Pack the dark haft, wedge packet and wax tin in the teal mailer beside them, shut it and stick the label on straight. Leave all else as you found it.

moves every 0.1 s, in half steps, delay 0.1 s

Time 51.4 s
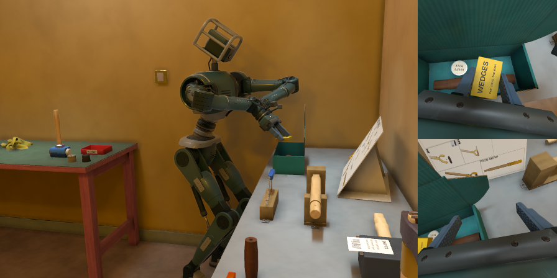C512 R584593679565569469459498409110e493542647 L594602724556574463445500416047e615538794

B492472520
B491470522
B490467525
B490465527
B490463528
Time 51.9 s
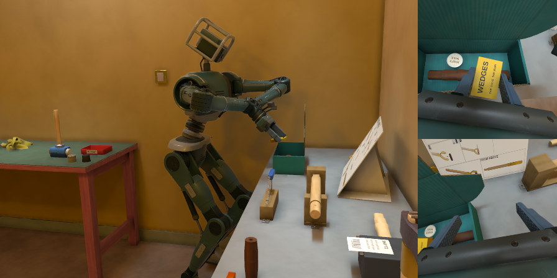C512 R580593675567569474466498406110e492542636 L587602721559574468452500412047e602538792

B489462528
B489461528
B489461529
B489462528
B489464528
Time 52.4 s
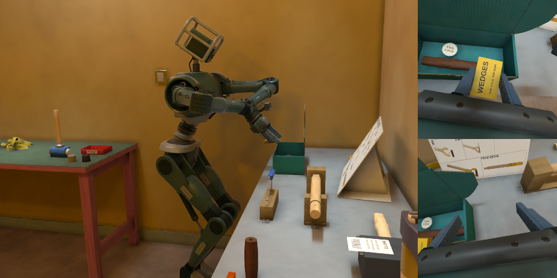C512 R576593669570569481476498403110e492542621 L578601715562574474462500408047e585538787

B490466525
B491468524
B492471522
B492474520
B493477517
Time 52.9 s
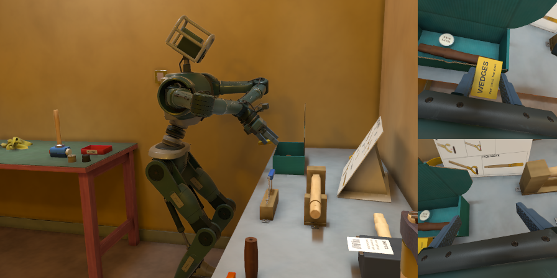C512 R572593663571569488485498401110e494542608 L570601710564574480471500404047e571538782

B494482513
B496486510
B497490507
B499494504
hold
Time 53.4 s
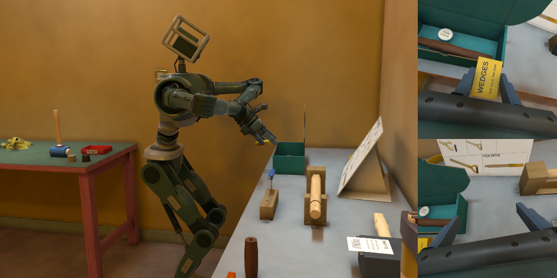C512 R570593660572569491490498401110e495542601 L566601706565574483475500403047e563538779

hold
hold
hold
hold
L516500503
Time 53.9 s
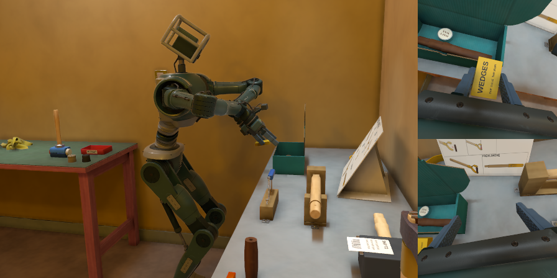C512 R570593660572569491490498401110e495542600 L566602706565574483475500403047e563538779

L534500508
L559500513
L574500516
L585500517
L585502517
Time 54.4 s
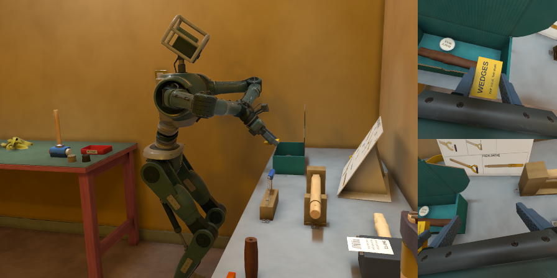C512 R570593660572569491490498401110e495542600 L579602709565574484475500403047e563537785

L580512515
L564522509
L543530503
L521528500
L506518498500502500500
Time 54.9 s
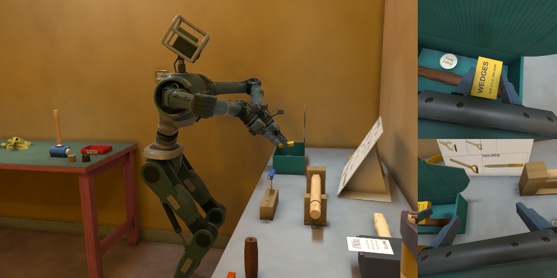C512 R570593660572569491490498401110e495542600 L596607712565574484475500403047e563539791

hold
L500500500
hold
L502502499
L509518495502498508500
L518538490503498516500
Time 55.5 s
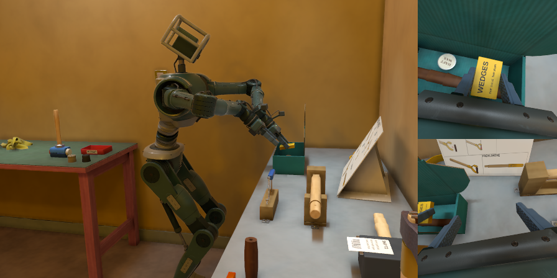C512 R570593660572569491490498401110e495542600 L597609712564575483475500403047e563540791

L529556487505498522500
L533566485506498525500
L534572487505500522500
L529568491502500512500
L517556495502500506500
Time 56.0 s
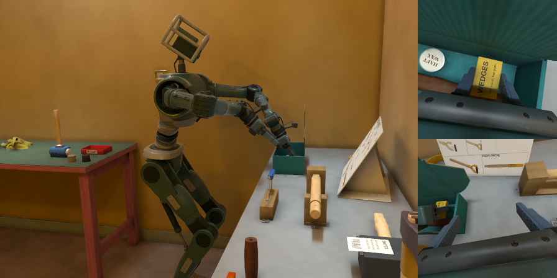C512 R570593660572569491490498401110e495542600 L605625708549586488476500403047e563547783

L506540498e497518484
L500530500e498508492
L500522500e498510494
L500512500
hold
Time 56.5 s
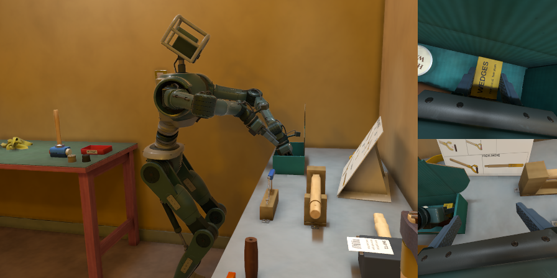C512 R570593660572569491490498401110e495542600 L606634708548587488476500403047e562553779

hold
hold
hold
L500500500500500500513
hold
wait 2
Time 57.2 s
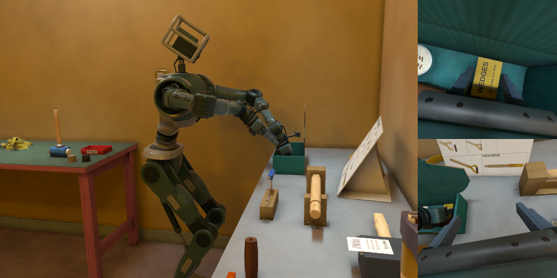C512 R570593660572569491490498401110e495542600 L606635708548587488476500403060e562553779

hold
hold
L494480502
R503500501 L489454504
R519494513499492498500 L483428505
R539490525501484497500 L479414507498498501504
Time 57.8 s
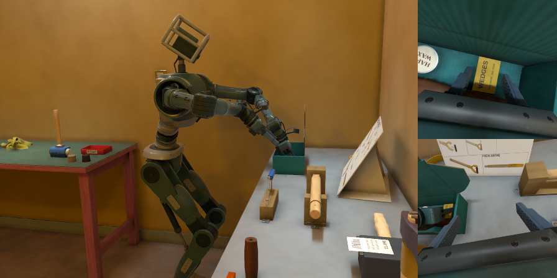C512 R571593660572569492491498400110e495542600 L605628709548587488476500403060e562550781

R565484540503476495500 L479410515488484502500
R583482551502470493500 L482416524477468505505
R588488552502470493500 L487434533465454509500
R581498544502476493500 L493450538457444511505e489494566
R561510529503486495500 L494458542456438512500e486496569
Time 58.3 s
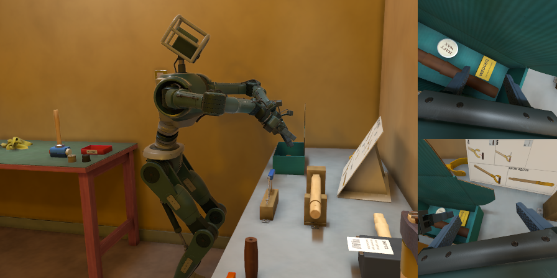C512 R590590672575566510514500401110e504541606 L600607714548586483502479402072e562541793

R542520514501494497500 L496456547454436512506
R520518504 L498456555454436514500
L501458565455438516508
L503460577457440518500
R500500500 L507460588458440520508
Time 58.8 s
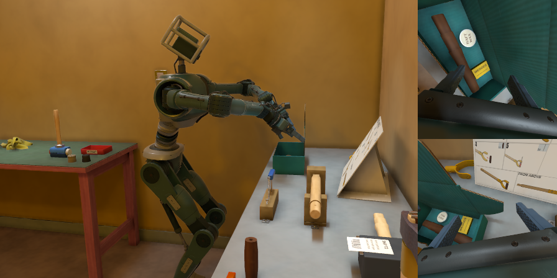C512 R598592675575564514518500402110e510543610 L599595729549583475556448436087e556542813

L510462593457440524500
L514464592455442525507
L523470585455442523500e441496571
L528478577455444523506e447496557
L537482570453444523500
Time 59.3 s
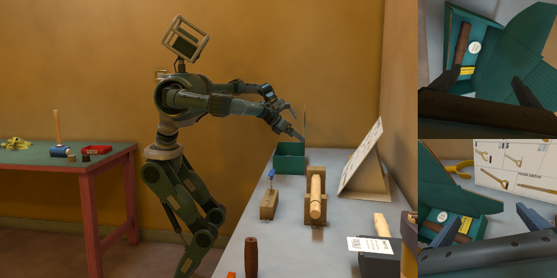C512 R598592675575564514518500402110e510543610 L603586753548581467586449500106e542542835

L541488565453444523503
L547488563451444524500
L548492558452446521500
L554500552452446521500
L557508543456450520500
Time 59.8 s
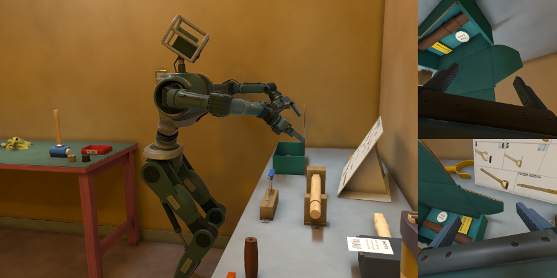C512 R598593675575564514518500402110e510543610 L615583770551575457578481560110e532543844

L548520520471466513500
L535526499487484506500
L518518492
hold
L500500500499500498500
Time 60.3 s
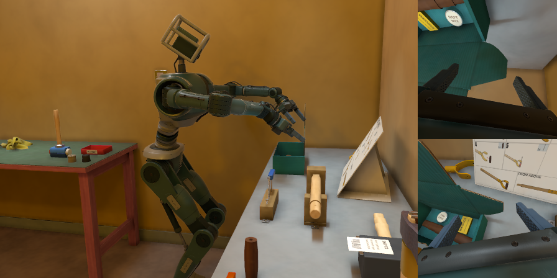C512 R598593674575564514518500402110e510543610 L625588774554571455564500577110e534546842

hold
hold
R509506503 L510506497
R519512507500498500500 L520514496500498500500
R530522509 L527526487
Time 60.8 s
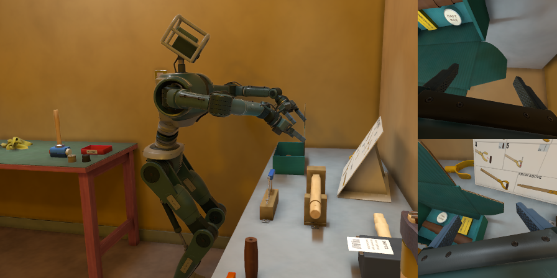C512 R599593675575564514518500402110e510543610 L626588773555570455564500577110e534546842

R535528510 L525532480e524506478
R533530511 L521534474
R527524512 L516526478
R516514516 L504518480
R500508521500502500500 L491510484
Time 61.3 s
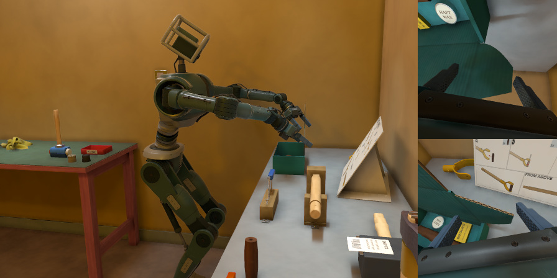C512 R607600678575564515519500402110e516546616 L631596768555571455563500578110e540549836

R486504517500504500500 L480504490500498500500
R477502514500504500500 L474500498500494500500
R473500513500506500500 L469500501500492500500
R471500520500508500500 L464500499500494500500
R471500528500508500500 L460500492500494500500
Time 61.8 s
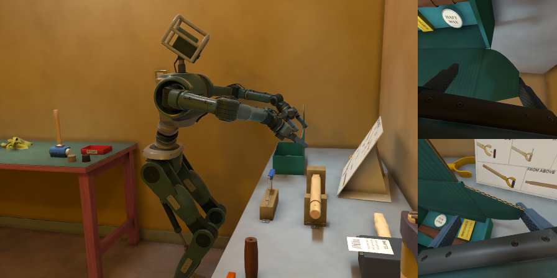C512 R603601682576564511514500401110e517548617 L625597767557570458559500580110e538549838

R471498534502508499500 L457500482500492500500
R473498542502506499500 L458498473498492501500
R478500545503506501500 L463500470498494501500
R485502547503506501500 L467502468500494500500
R491504545500506500500 L471504467501494502500
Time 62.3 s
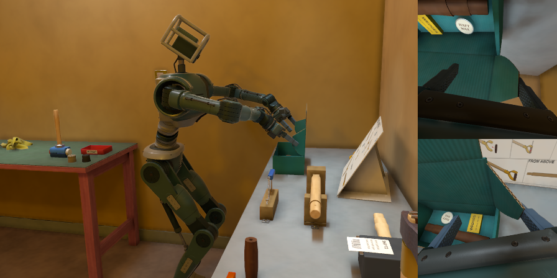C512 R596600690576564505506500400110e520551621 L615596763561570463553500585110e535549841

R494502540500506500500 L475502466501494502500
R498500532501506502460 L482500470500494500500
R501500516501508502460 L491500478500494500500
R504500501500510500460 L497500484498492501500
R504500492502510499460 L501500489498490501500
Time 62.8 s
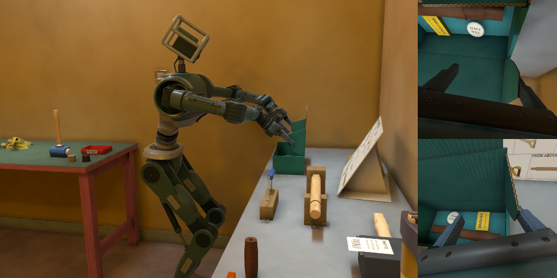C512 R595600698576565499499500400092e525553629 L611597756563571467547500588110e538551838

R503500491502508499460 L501500491500490500500e513498488
R503500489500508500460 L501500491500492500500
R503500489500510500460 L501500491500492500500
R503500489500510500460 L501500491500490500500
R503500489500510500460 L503500491500490500500
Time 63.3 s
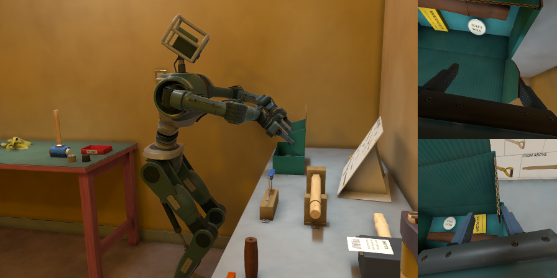C512 R596600695576564492490500401047e526553630 L611597754566570473538500592110e540552835

R500500487500510500460 L503500491500490500500
R501500489500510500466 L501500491500492500500
R499500490500510500500 L502502493500492500500
R499500490500508500500 L504502492500490500500
R499500490500508500500 L504500492498490501500
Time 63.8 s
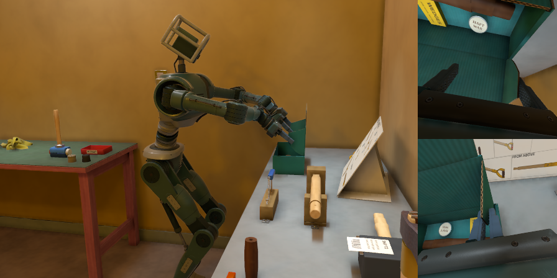C512 R596600691575564484480500402005e526554631 L612597752568570479529500596110e543553832

R498502492502508499500 L502500493500492500500
R494506494500506492500 L497506497499494498500
R491512497497504484500 L489512499498498494500
R487518500494502475500 L482520503497500490500
R485524500492502469500 L480524504496502487500
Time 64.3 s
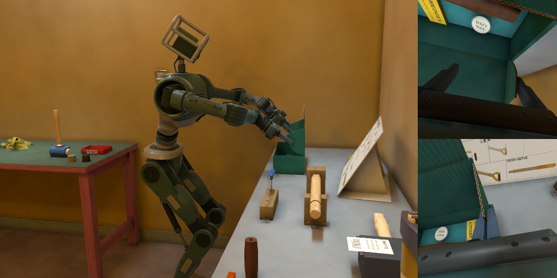C512 R594602690580557480476500403002e526556632 L611598751571568483524500597110e545555830

R484530503491500465500e498532513 L480530504495500485500
R486534502492500463500 L483534505495500485500
R489534504493500464500 L484534503495500485500
R490534503492500469500 L488532502496500487500
R494530502495500477500 L490526501497500490500
